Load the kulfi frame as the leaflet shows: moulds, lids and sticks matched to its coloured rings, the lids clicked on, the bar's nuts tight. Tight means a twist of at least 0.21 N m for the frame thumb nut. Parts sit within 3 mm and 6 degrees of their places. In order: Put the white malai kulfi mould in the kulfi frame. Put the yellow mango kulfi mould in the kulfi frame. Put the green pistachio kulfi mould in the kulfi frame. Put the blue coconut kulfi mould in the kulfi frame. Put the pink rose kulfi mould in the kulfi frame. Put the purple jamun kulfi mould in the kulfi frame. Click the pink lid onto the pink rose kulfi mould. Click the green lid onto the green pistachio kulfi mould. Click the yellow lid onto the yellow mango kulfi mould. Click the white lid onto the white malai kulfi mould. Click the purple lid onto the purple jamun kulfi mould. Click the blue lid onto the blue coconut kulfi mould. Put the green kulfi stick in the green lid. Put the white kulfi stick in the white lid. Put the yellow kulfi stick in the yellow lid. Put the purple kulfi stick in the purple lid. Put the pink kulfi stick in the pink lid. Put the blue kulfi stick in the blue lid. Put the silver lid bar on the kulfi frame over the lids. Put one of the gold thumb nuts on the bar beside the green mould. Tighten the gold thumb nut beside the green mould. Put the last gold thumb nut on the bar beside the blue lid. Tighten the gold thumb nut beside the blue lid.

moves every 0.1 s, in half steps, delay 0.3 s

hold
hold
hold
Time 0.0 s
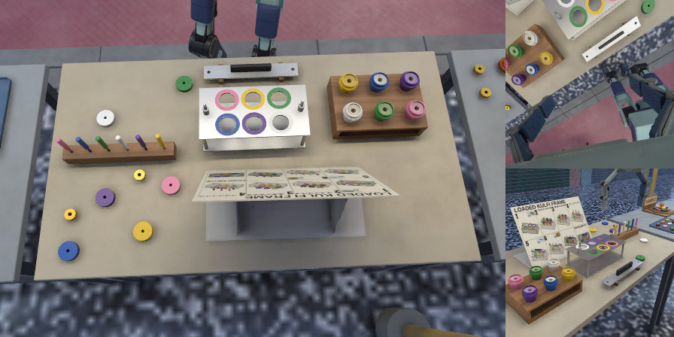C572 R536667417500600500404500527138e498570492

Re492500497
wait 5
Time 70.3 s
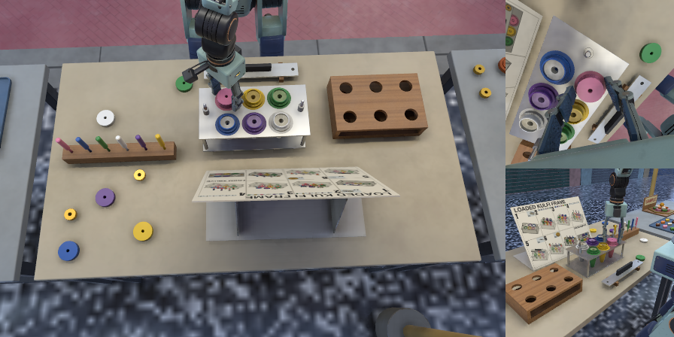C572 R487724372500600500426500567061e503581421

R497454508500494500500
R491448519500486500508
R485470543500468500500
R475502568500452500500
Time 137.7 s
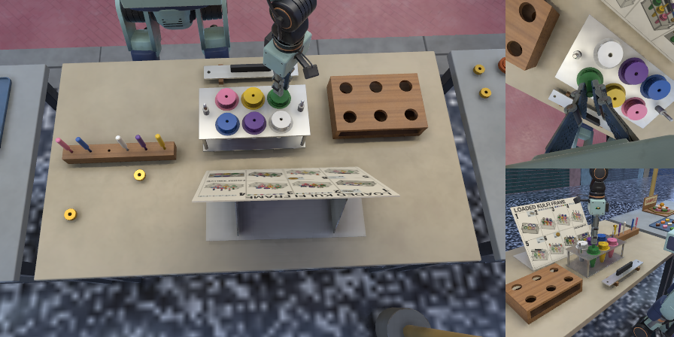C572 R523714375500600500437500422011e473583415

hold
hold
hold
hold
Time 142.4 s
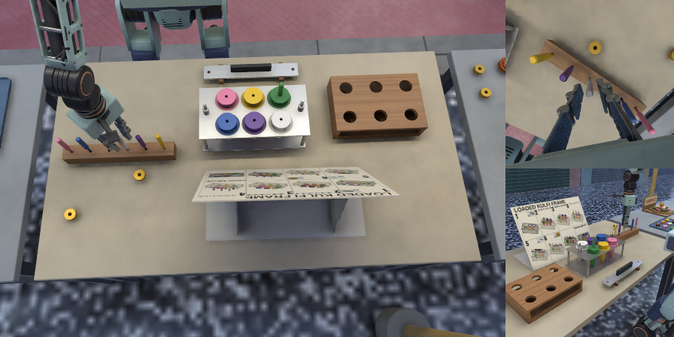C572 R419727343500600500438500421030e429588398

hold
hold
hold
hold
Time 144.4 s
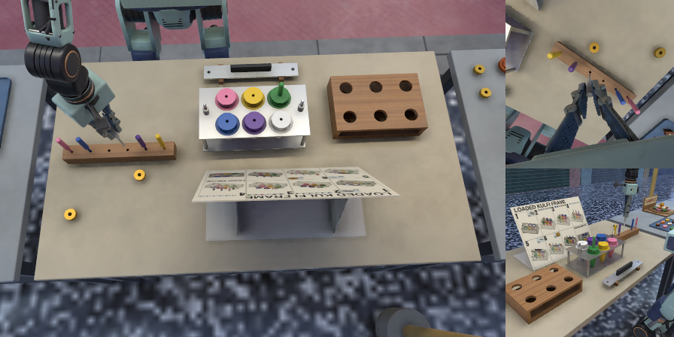C572 R420709344501600500438500422011e432580409

R584480551
R588484549
R592484543502500500500
R599484530
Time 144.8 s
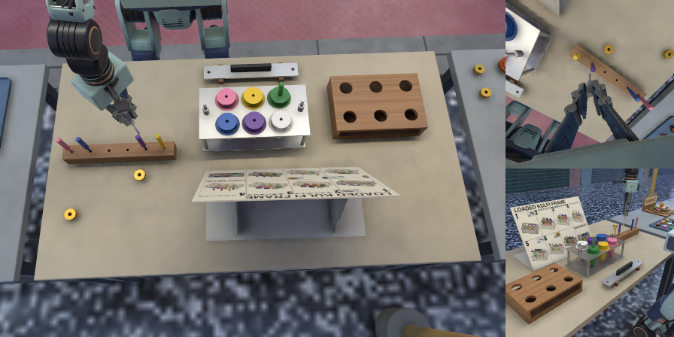C572 R432704351500600499438499422011e436576416

R602484516
R603484504
R604482498
R606484498
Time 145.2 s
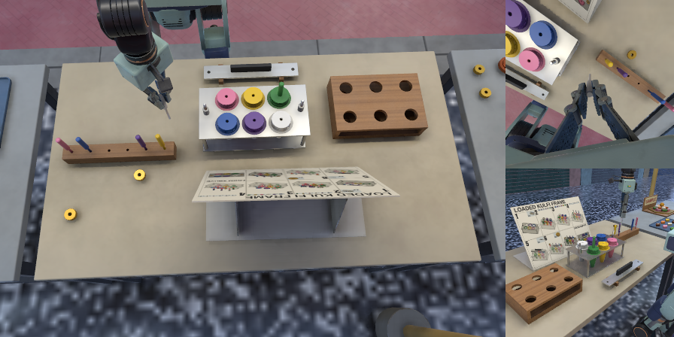C572 R453700359500600500438499422011e442573425

R606484498
R606484498
R606484498
R604484496
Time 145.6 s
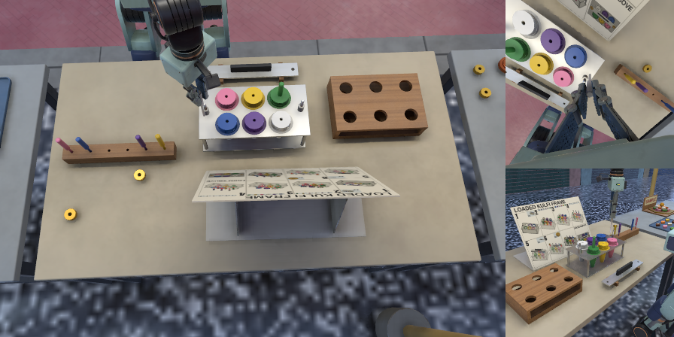C572 R476697359500600500438500422011e448573424

R604484498
R604484498
R602486498e547520484
R586498497
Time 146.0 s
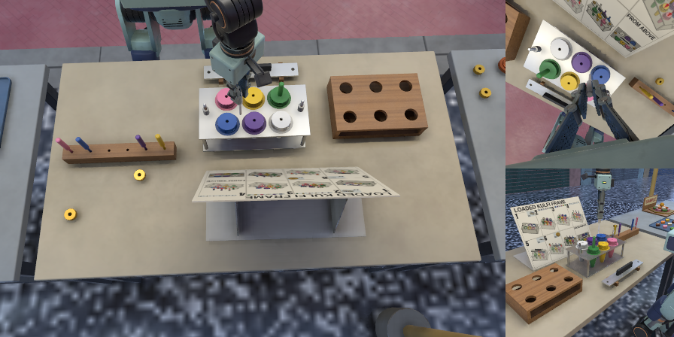C572 R500693358500600500438500422011e455576420

R564508497
R534516499
R512518499
R502510500
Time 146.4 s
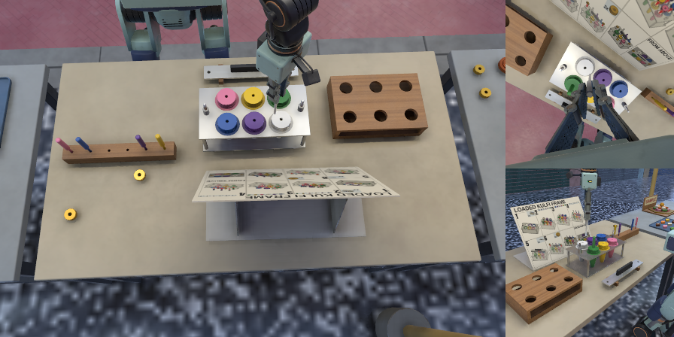C572 R520692357500600501438500422011e465580415

R500504500
hold
hold
R500504500
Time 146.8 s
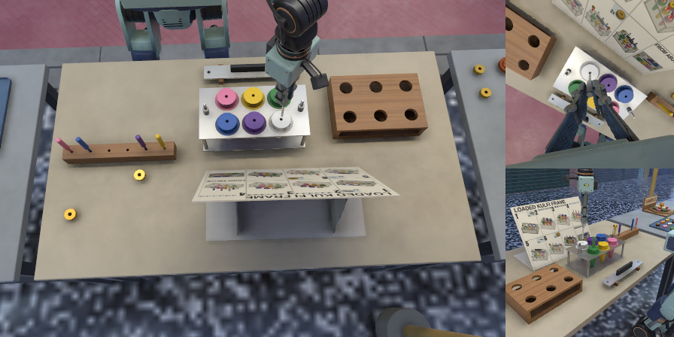C572 R523694357500600500438500422011e468583413

R500508500
R500514500
R500520500
R500526500
R500530500
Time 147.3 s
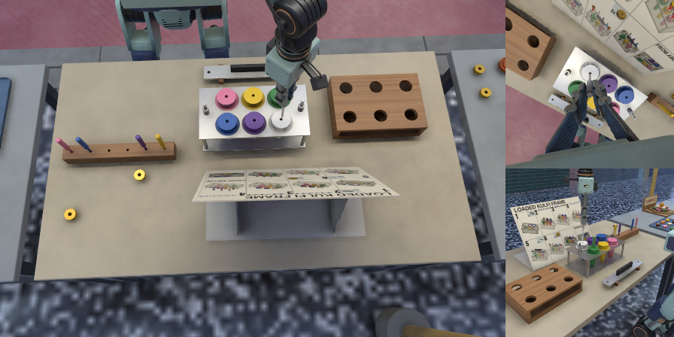C572 R523696357500600500438500422011e468583412

R500542498
R502556498
R502556498
R500546500
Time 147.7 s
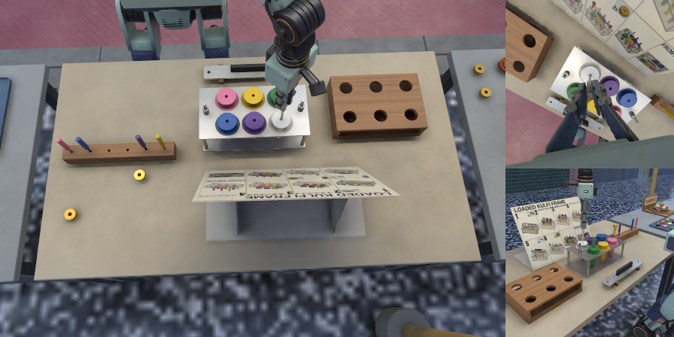C572 R523702357500600500438500422011e470584411

R500532500
R500516500
R500506500
hold
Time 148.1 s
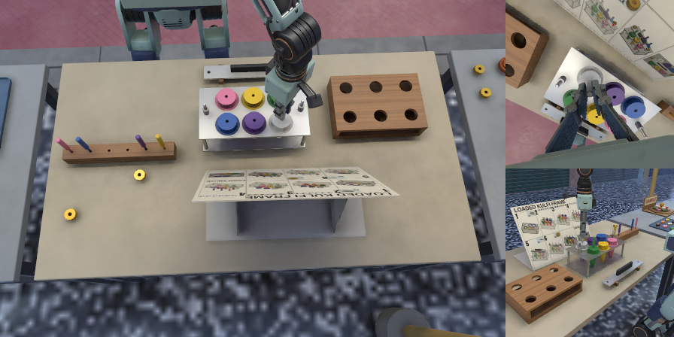C572 R523713357500600500438500422011e473589406

hold
R498506500500500500514
R498506500500500500512
R500502498
hold
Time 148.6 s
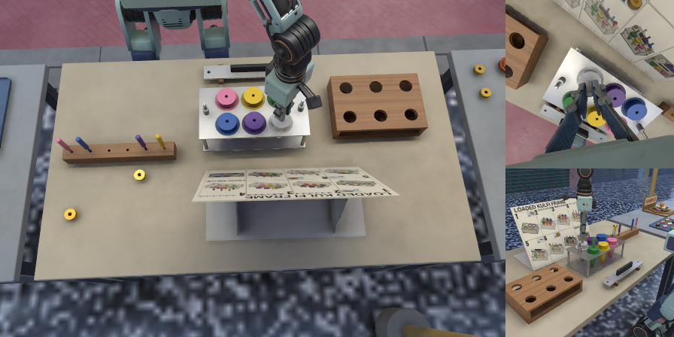C572 R523714357500600500438500422012e473589405

hold
hold
R500486500
R500468500
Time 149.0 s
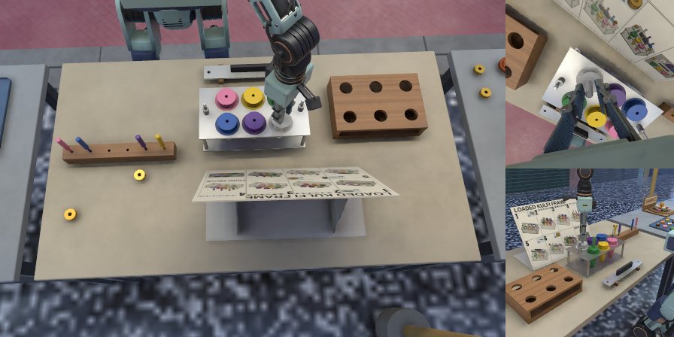C572 R523715357500600500438500422023e473589405

R498442500
R494428500500500500507
R474438496
R449462492
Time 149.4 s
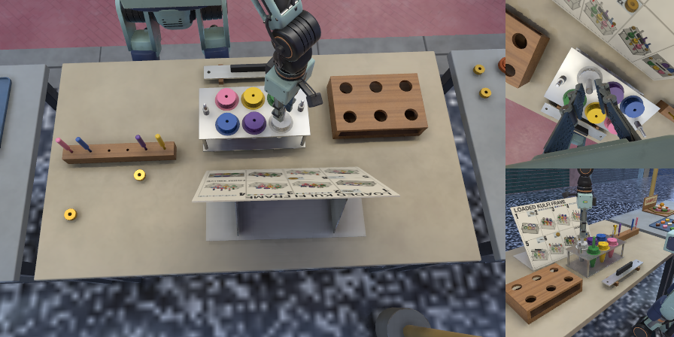C572 R523710357500600500438500422023e472588407

R423494488
R404514484
R396524482500498502500
R396524482
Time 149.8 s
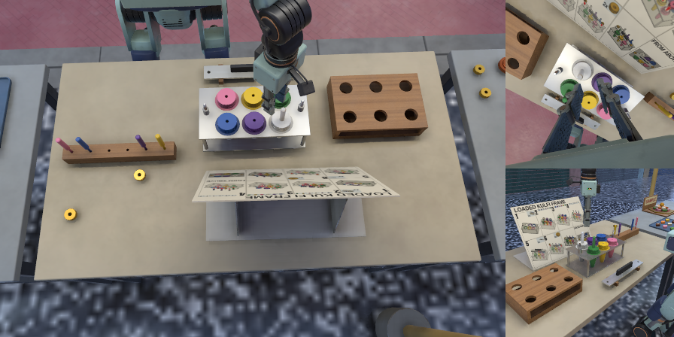C572 R515699355501600500438500422030e466582412

R394526482
R396524484
R394524484
R394524482500498500500
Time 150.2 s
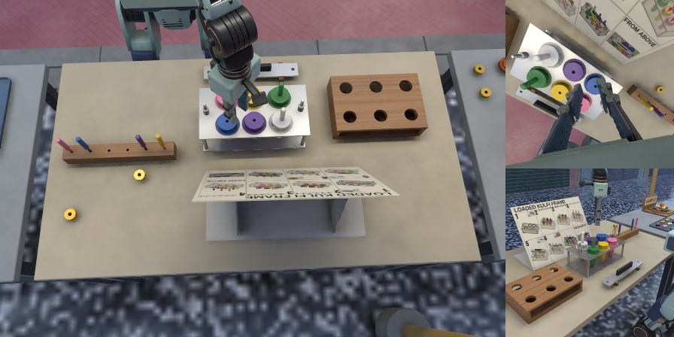C572 R490704351500600500439500421030e455579412

R396524482
R396526484
R400524484
R409522485
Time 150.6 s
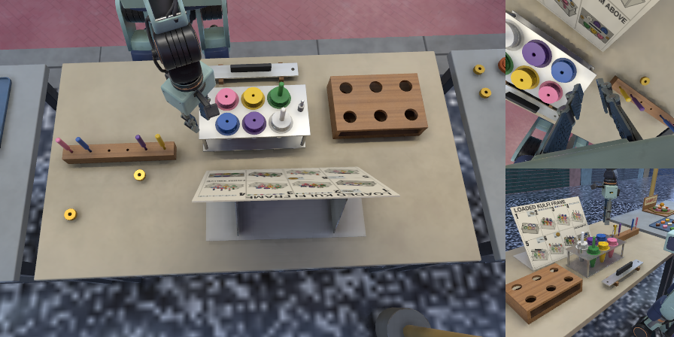C572 R469709348501600500439500420030e449579411

R431516487
R455510492500498502500
R480504498
hold
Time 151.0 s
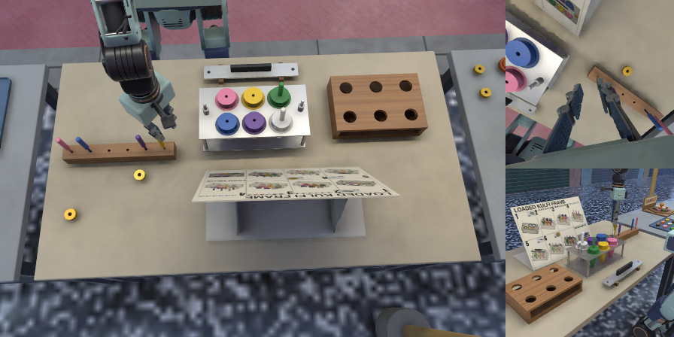C572 R448714345501600500439500420030e441581407

hold
hold
R502508498
R500518498
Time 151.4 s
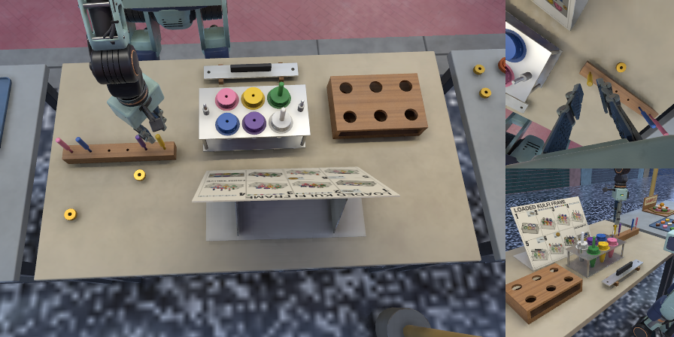C572 R444715344500600500440500420030e439582406

R500530498
R500538500
R502538500
R502532500
